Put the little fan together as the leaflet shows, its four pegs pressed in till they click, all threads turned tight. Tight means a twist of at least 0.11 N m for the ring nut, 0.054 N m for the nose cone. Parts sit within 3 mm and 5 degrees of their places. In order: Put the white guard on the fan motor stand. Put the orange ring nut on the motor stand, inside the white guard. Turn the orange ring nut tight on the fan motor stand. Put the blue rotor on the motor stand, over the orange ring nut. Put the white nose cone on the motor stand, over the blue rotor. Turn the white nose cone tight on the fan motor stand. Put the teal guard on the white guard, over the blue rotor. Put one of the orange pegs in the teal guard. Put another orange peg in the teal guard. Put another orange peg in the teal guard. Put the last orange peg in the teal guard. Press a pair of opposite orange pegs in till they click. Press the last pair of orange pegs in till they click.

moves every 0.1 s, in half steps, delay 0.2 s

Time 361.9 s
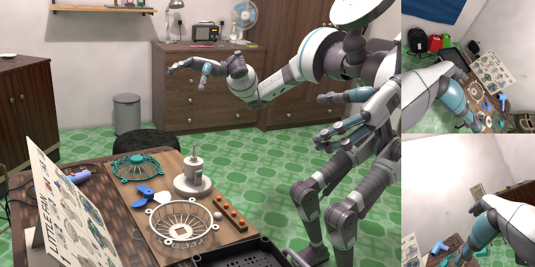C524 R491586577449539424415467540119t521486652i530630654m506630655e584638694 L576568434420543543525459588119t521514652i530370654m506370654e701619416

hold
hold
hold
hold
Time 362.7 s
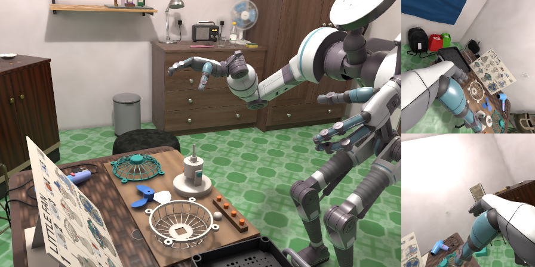C524 R491587576449539424415467540119t521486652i530630654m506630655e583638694 L575568434421543543525459588119t521514652i530370654m506370654e700619415

Ri502500500m502500500
Ri503500500m503500500
hold
hold
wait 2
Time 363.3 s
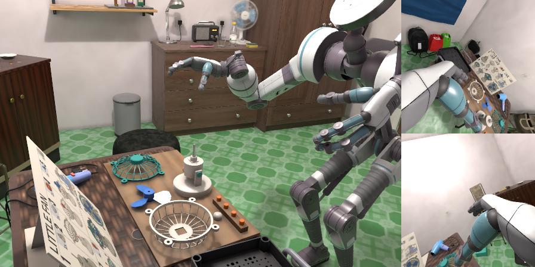C524 R491587576449539424415466540119t521486652i533629654m509630655e583638694 L575568434421543543525459588119t521514652i531371654m507370654e700619415

hold
hold
Li501500500
Li502500500m502500500
Li503500500m503500500
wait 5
R501504494504498501500t500503501i501494501m500497500 L496504501498500499500t500497501i501506501m500503500
R501510485510498500500t500506501i501491501m500493500 L492508502496502499500t500494501i501509501m500507500
R501522471518496500500t500509501i500489500m500491500 L484514502489504498500t500491501i500511500m500509500
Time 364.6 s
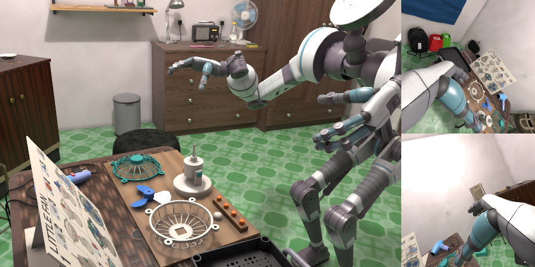C524 R491587575449541424415465539119t521488652i534625655m509629654e583637694 L575569434421544543525460588119t521512652i534375655m509372654e700618415

R504532456527492502500t500510501i500490500m500490500 L478522501484504496500t500490501i500510500m500510500
R504542439535486502500t500510500i500490500m500489500 L467532502478506495500t500490500i500510500m500511500
R505550429543484500500t500510500i500490500m500489500e426446493 L462538505476508494500t500490500i500510500m500511500
R506554422547480499500t500510500i500489500m501489500 L454546505471510493500t500490500i500511500m500511500
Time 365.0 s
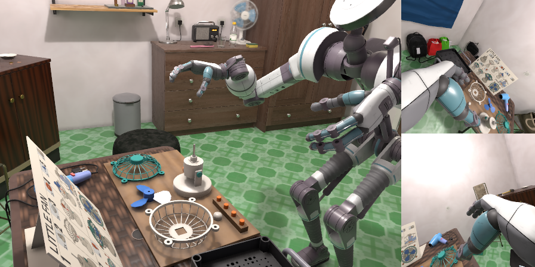C524 R492594567452553430413459528096t522499654i534613655m509617654e575632694 L571573434423550541527468591096t522501654i534387655m509383654e700617414

R505556420547478499500t500510500i500489500m501489500 L450548504467510492500t500490500i500511500m500511500
R503558421545476497500t500511500i500495500m500489500 L446552507467512490500t500489500i500511500m500511500
R505558420544474495500t500510500i500495500m500495500 L446552507467514490500t500490500i500511500m501511500
R505558420544472493500t500502500m500495500 L446552507469516489500t500491500i500510500m501511500
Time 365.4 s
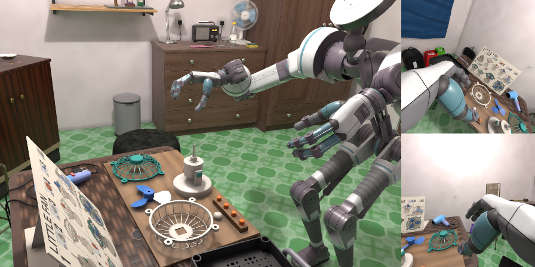C524 R493608550463576446411455498067t522514654i534601655m509601655e559625686 L560584435431565533534488593065t522486653i534403655m509399655e696615413

R507558418543472491500t500502500i500497500 L448552507469516489500t500491500i500505500m500511500
R504558417541470490500t500500499i500499500m500499500 L448552507468516487500t500491500i500505500m500505500
R504558417540470488500t500509499i500496499m500496499e435494413 L446554507470516487500t500492500m500505500
R505558419538468487500t500501500i500499500m500499500e441490410 L444552508470518487500t500497499i500505499m500503499
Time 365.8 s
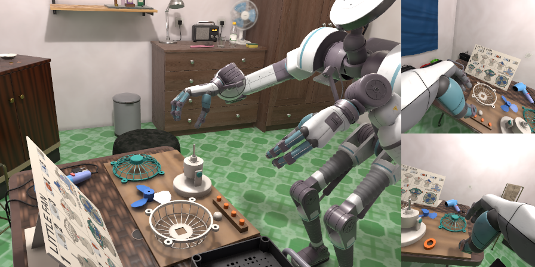C524 R495619536474589463412463471061t522517653i534598655m509598655e546625670 L551594436440576526543504590046t522477654i534410655m509410655e688616412

R505558419537468485500t500504500i500498500m500497500e446492406 L445552509472518486500i500501500m500501500
R504554423533470484500t500498500i500502500m500501500e454494406 L446552507472518486500t500498500m500501500
R505550427529472485500t500499500i500501500m500501500e462494411 L446554507472520486500t500492499i500503500m500503499
R504544439523476486500 L446552507474522486500t500500501i500499500m500501500
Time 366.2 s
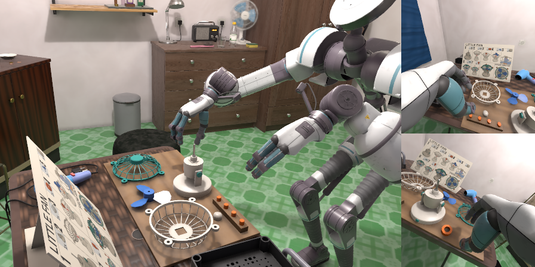C524 R497631521490598485418483445055t522520653i534596654m509596654e535624651 L540605437451586516555516582040t522473653i534413655m509412654e677617413

R503534452520480489500 L447552509474522486500t500499500i500501500m500501500
R501524469513488493500 L447552509475520483500t500502501i500498500m500498501
R502512481507492494500 L447552509475520483500t500501500
R501506494 L448552507477520483500
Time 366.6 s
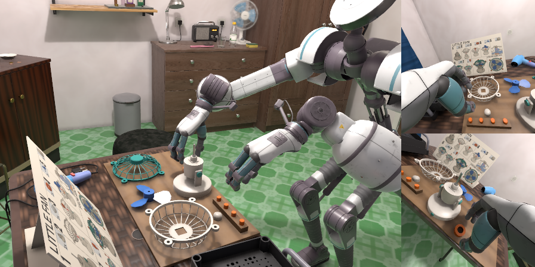C524 R498640511499600500426499432058t522519653i534597654m509597654e530623638 L528618438465593505570523567037t522471653i534414654m509413654e668619414

L450550508479520482500e452496506
L456542507482518484500
L462536505485516487500
L470530503487514489500
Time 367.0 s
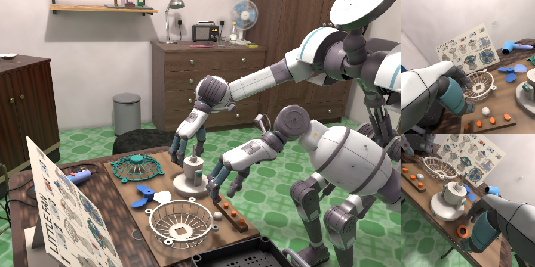C524 R498640510500600500427500432058t522519653i534597654m509597654e530623636 L520627439475597496580523555038t521471653i534413654m509412655e657618416

L476524504490510492500
L484514502495506495500
L490510502497504497500
L496504501
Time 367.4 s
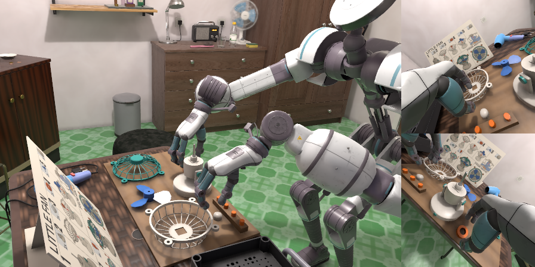C524 R498640510500600500427500432058t522519653i534597654m509597654e530623637 L515632439481598490586521547038t521471653i534413654m509412655e652618417

hold
hold
hold
hold
R500508498t500503500i500497500m500497500 L498506499t500496500i500503500m500504500
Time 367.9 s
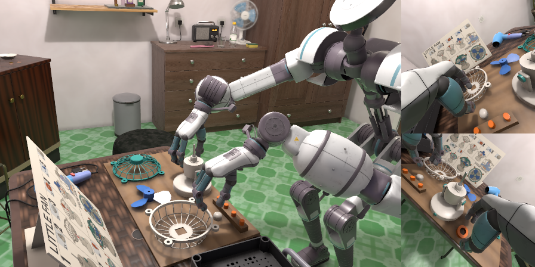C524 R498640510500600500427500432058t522519653i534597654m509597654e530623637 L514633440482598490586521546038t521471653i534413654m509412655e651618417

R499516496t500505500i500495500m500495500 L495514497t500493500i500506500m500507500
R501528496t500501500i500500501m499500500 L493526498t500490500i500509500m500510500
R501532496500498500500t500506500i500498500m500498500 L493530498t500496500i500504500m500505500
R501528498t499500500 L495526497t500497500i500505500m500504500
R500516500t500504500i500496500 L497516497i500501500
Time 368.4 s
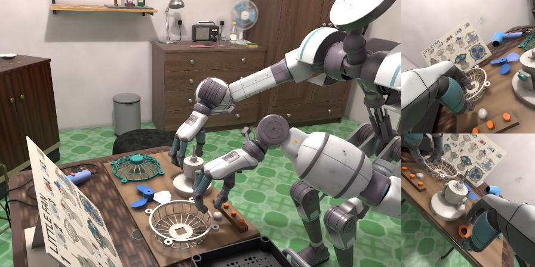C524 R498644510500600500427500432052t522522653i534595655m509595654e531625637 L513636439482598490586521546023t522464653i534420655m509421655e651620418

R500506500t501512498i499492499m500494499 Lt501491498i499504499m500505498
R500502500t500499500i500499500m500499500 Lt500498500i500502500m500501500
Rt500496500i500502500 Lt500495499i500503500m500503499
Lt501489497i500506499m499506498
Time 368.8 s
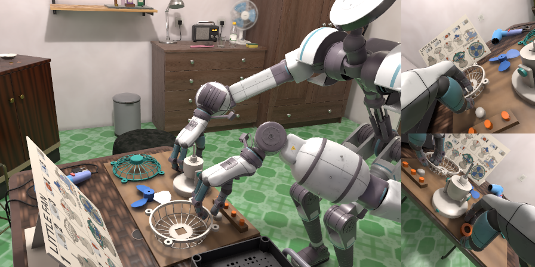C524 R498647510500600500428500431039t522530652i533588654m509590654e532626637 L513639439482598490586521546014t522459652i533423654m509425654e652621419

Rt500501500i500498500m500499500 Lt499500500i500501500m500501500
Rt500506500i500494500m500495500 Lt499500501i500503500m500502501
Rt500509500i500491500m500491500 L500502500t499507502i500502501m500497502
R500502500t500503500i500495500m500496500 Li500503501m500498501
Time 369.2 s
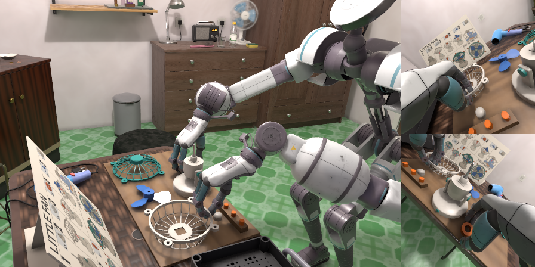C524 R498647510500600500428500431042t522527653i533589655m509590654e532626637 L513639439481598490586521546008t522456652i533427654m509427654e652621419

Rt500503500i500495500m500496500 Li500504500
Rt500502500i500499500m500499500 Li500506500
Rt501508499i500497499m500497499 Lt500498499i500503499m500501499
Rt501513497i499495498m500495498 Lt501491498i499503498m500504498
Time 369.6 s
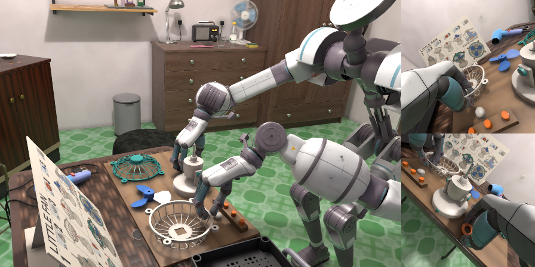C524 R498647509500600500428500431034t521530653i533583655m509585654e532626637 L513639439481598490586521546011t521460653i533431655m509425655e652621419

R500500500t501513497 L500498500t501486497i499504498m500507498
R500494500t501514497i499493499m499493498 L500492500t501487496i499505498m500507498
R498482500 L500480502t501490497i499507498
R495468505500492500500 L500464510m499505498e490482492
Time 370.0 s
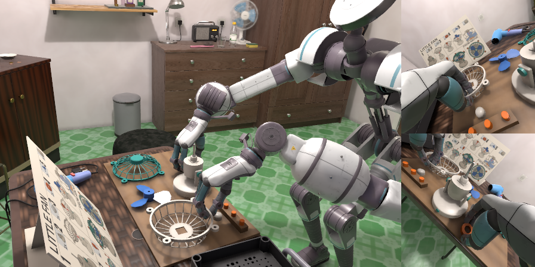C524 R498647510500600500428500431032t522532653i533583654m509584654e532626637 L513639439482598490586521546002t521454652i533433654m509429653e652621419

R492454510500480500500 L503448522
R486446520500464500500e482456529 L509432543t501490497i498507497
R480442528500450500500 L512420565m500505498
R474438535500442500500 L516410581
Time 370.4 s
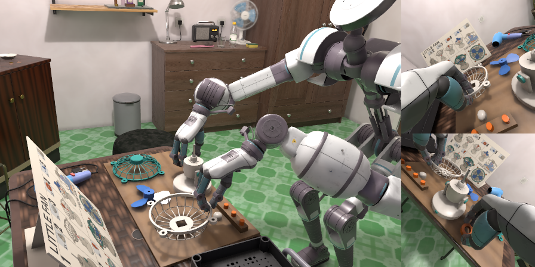C524 R497639511500600500438500422032t522531653i533583655m508584654e529621639 L514629443481598490586521546002t521454652i533434654m509430654e649617418

R472438536500438498500 L516406591
R471438534500436498500 L517404595e429468513
R472436536500434498500 L516408597
R474438535500434498500 L514420606
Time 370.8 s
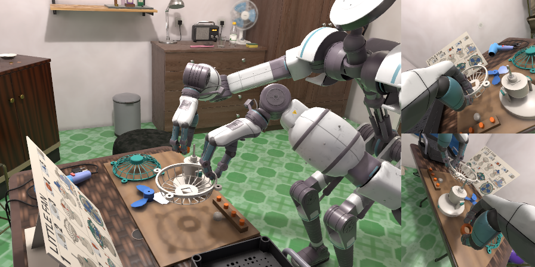C524 R492628517499600501470500405032t522531653i533583655m508584654e526611645 L517613458481598490586522546002t521454652i533434654m509430654e637613420

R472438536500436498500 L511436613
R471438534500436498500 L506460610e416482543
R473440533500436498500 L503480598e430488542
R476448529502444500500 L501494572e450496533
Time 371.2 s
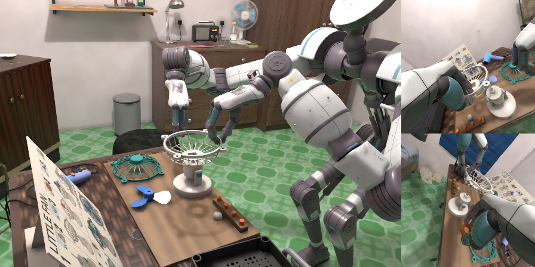C524 R486615525499600500515500401032t522531653i533583655m508584654e522603642 L519598479481598490586522546002t521454652i533434654m509430654e620608427

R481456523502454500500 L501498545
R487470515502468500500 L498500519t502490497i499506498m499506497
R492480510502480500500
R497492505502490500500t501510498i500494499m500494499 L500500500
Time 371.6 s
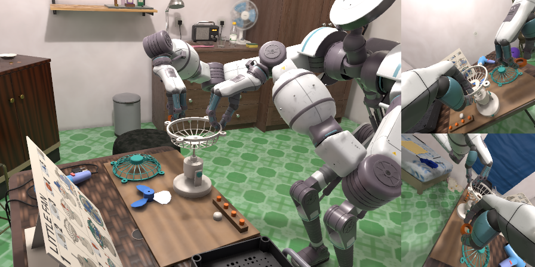C524 R482605530500600499550499413032t522531653i533583655m508584654e518597635 L520596492481598490586521546002t521454652i533434654m509430654e613608432

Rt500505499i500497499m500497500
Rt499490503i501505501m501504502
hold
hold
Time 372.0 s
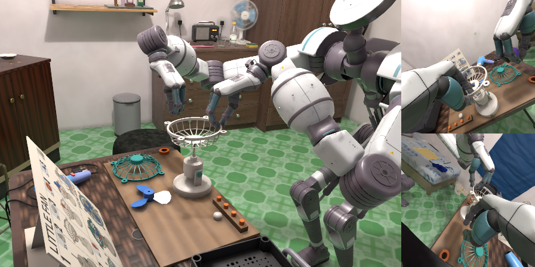C524 R481603531500600500556500417010t523546650i533575653m508576652e518596634 L519596493482598490586521546002t521454652i533434654m509430653e613608432

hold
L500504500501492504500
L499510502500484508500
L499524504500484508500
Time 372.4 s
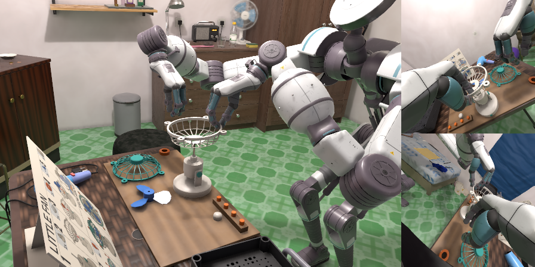C524 R481603531500600500556500417026t522535653i534581654m509581654e518596634 L519597492481598490585522548002t521454652i533434654m509430653e613608432

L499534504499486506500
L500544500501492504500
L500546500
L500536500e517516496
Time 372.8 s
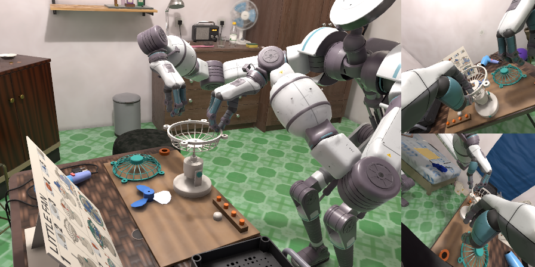C524 R481603531500600500555500417026t522534653i534581654m509581654e518596634 L519602493478597488579525555002t521454652i533434654m509430653e613613434

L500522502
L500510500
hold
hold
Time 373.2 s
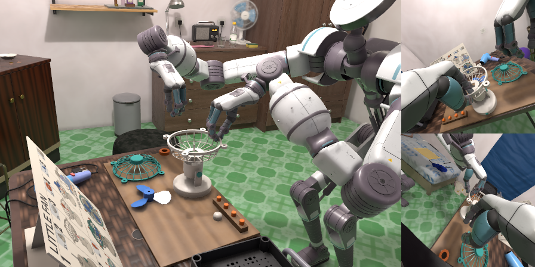C524 R481603531500600500555500417026t522534653i534581654m509581654e518596634 L519608493477597488579525556002t521454652i533434654m509430653e616616434

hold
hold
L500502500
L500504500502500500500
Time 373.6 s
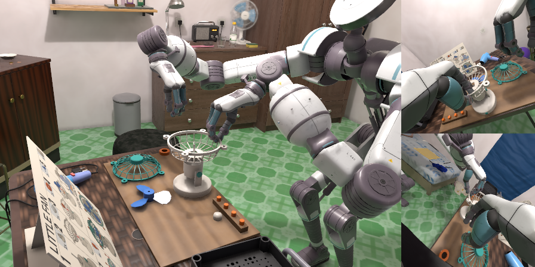C524 R481603531500600500555500417026t522534653i534581654m509581654e518596634 L519609493477597488579525556002t521454652i533434654m509430653e616616434

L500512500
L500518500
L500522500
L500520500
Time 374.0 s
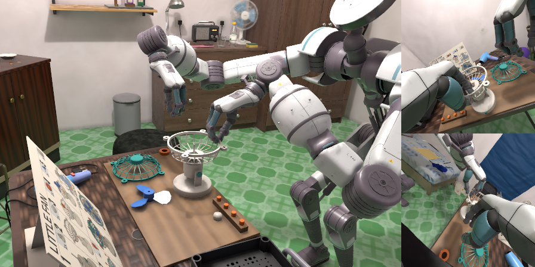C524 R481603531500600500555500417026t522534653i534581654m509581654e518596634 L519610493478597489579524556002t521454652i533434654m509430653e617617434

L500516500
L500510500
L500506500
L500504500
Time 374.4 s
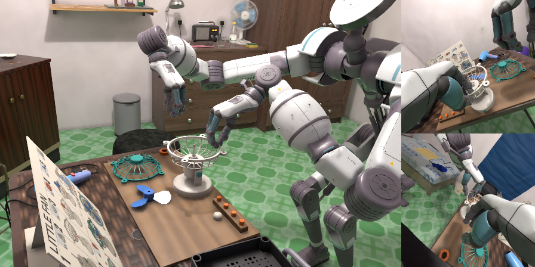C524 R481603531500600500555500417026t522534653i534581654m509581654e518596634 L519614493478597489579524556002t521454652i533434654m509430653e619619434

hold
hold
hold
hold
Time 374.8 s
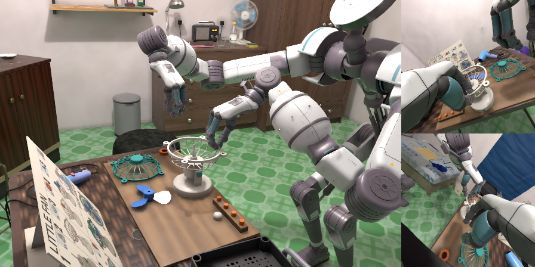C524 R481603531500600500555500417026t522534653i534581654m509581654e518596634 L519615493478597489579524556002t521454652i533434654m509430653e619619434

hold
R499508502500506500500t500497500i500504500m500504500
R497518505500516500500t500493500i500507500m500507500
R492536510500532500500t500490500i500510500m500510500 L500500500
R489550513500546500500t500489500i500511500m500511500
R486566518500556500500t500490500i500509500m500509500 L500500500500500498500
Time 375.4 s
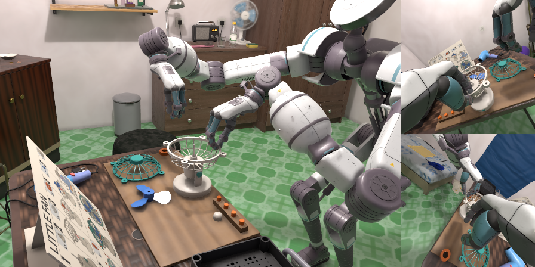C524 R480607532500600500546500411039t521528653i534588654m509588654e519598637 L519615493478597489579524556002t521454652i533434654m509430653e619619434

R486570520498562500500t500494500
R484574520498564500500
R484574520498564500500i500501500
R484574520500564500500
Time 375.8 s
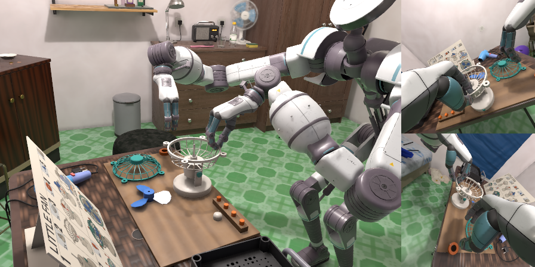C524 R477620535501600500505500400057t521519653i534597654m509597654e526605651 L519615493479597489580524556002t521454652i533434654m509430653e619619434

R486572518500564500500e531520552
R487564515498556500500
R489554515499546502500
R492536510500532502500
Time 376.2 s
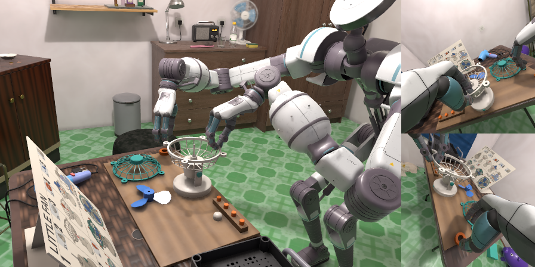C524 R475635539501600500463501407058t521519653i534597654m509597654e531609661 L519615493479597489580524556002t521454652i533434654m509430653e619619434

R495522505500520502500
R499510502500510500500
hold
R498500500
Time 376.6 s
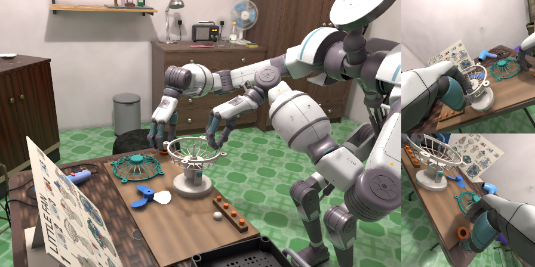C524 R474640541501600500448501415058t521519653i534597654m509597654e534612663 L519615493479597489580524556002t521454652i533434654m509430653e619619434

hold
hold
hold
R500508502t500504500i500497500m500497500
R500516502t500503500i500499500m500499500
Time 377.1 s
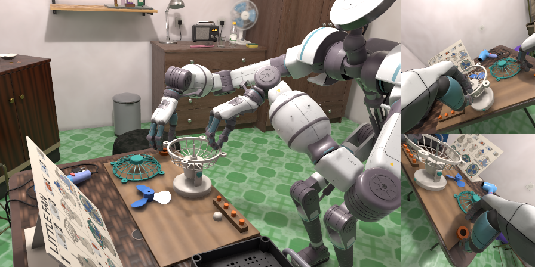C524 R473640541501600500448501415058t521519653i534597654m509597654e534612663 L519615493479597489580524556002t521454652i533434654m509430653e619619434

R500528502t500510499i500496500m500496499
R500534502500500502500t500502500i500498500m500498500
R500530502t500504500i500498500m500498500
R500518500t501511498i499494499m500494499
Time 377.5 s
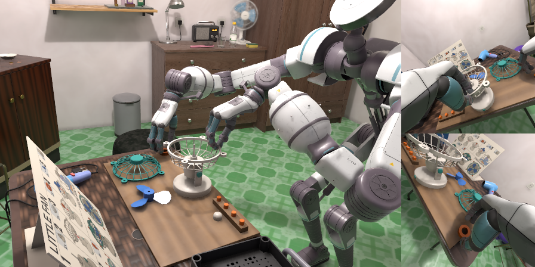C524 R473645541501600500448501415048t522526653i534594654m509593654e535614663 L519615493479597489580524556002t521454652i533434654m509430653e619619434

R500508500t500501500i500499500m500500501
Rt500495501m500501501
Rm500502501
Rt500496500
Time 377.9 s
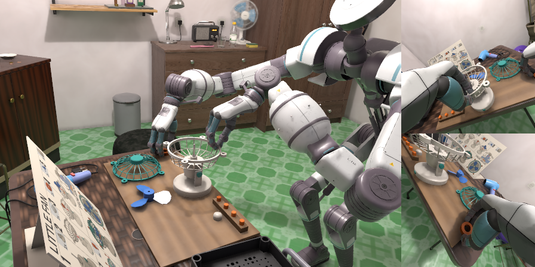C524 R473647541500600500448500415045t522526653i533591654m509591654e535614664 L519615493479597489580524556002t521454652i533434654m509430653e619619434

Rt500503500i500500501m500499501
Rt500506499i500496500m500495500
Rt500506500i500493500
R500504500t500505500i500495500m500494500
Ri500495500m500495500
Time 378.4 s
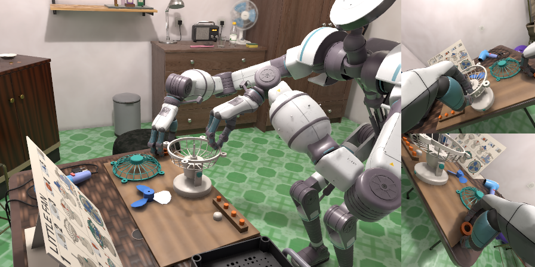C524 R473647541500600500448500415041t522528653i533589655m509589655e536614664 L519615493479597489579524556002t521454652i533434654m509430653e619619434

Rt500503500i500494500m500495500 Lm499506497
Rt499500500i500498500m500499500
Rt500505499i500497499m500498499
Rt501511497i499495498m500496498
